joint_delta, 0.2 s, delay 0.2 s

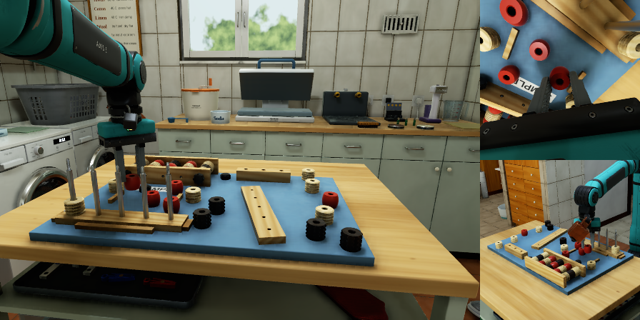R joints -7 -5 104 0 80 -35, 604 65 965, 0 0 -100, -67 74 0, 31. Camera -37 -218 1180, 96 6 -26, 6 -100 0

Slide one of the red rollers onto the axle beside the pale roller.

R469442459500599531490
